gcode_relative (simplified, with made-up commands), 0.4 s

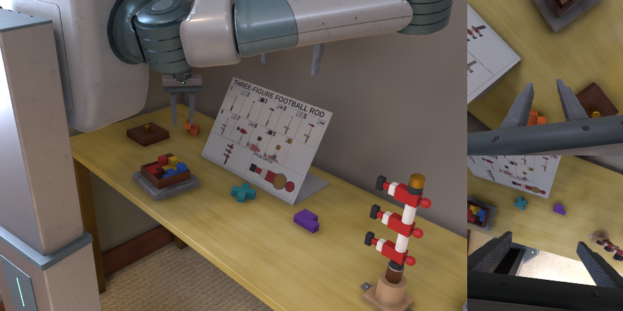R 444 -276 467, 0 0 -100, 0 -100 0, 128. L 589 216 119, -1 0 -100, -74 67 1, 46. Base. Camera -528 -828 813, 71 52 -48, 60 -80 3

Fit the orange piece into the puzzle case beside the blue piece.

T2 G91 G1 X74.5 Y49.5 Z-11.1 A-0.1 B0.0 C-13.0 S46.1
